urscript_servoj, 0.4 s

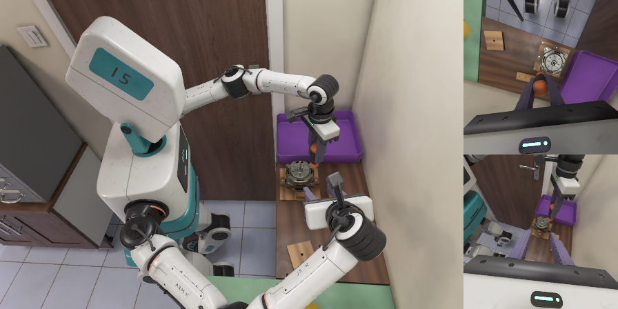R joints 90 50 -57 76 -53 94 -52, 505 -183 324, -1 77 -64, 100 0 0, 50. L joints 108 -2 -89 44 -78 103 -117, 554 7 230, 0 0 -100, -27 96 0, 29. Torso joints 279. Base. Camera 347 -581 970, -6 66 -75, 99 -8 -15
servoj([1.5691, 0.8697, -0.9987, 1.3254, -0.9337, 1.6452, -0.8992]) # right
rq_move(156) # right
servoj([1.8787, -0.0390, -1.5477, 0.7635, -1.3581, 1.8004, -2.0386]) # left
rq_move(197) # left
set_torso([0.279])
set_base([0.000, 0.000, 0.0000])

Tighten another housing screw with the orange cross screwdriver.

servoj([1.5694, 0.8687, -0.9991, 1.3235, -0.9334, 1.6462, -0.8987]) # right
servoj([1.8976, -0.0403, -1.5619, 0.7585, -1.3373, 1.8049, -1.5145]) # left
rq_move(255) # left
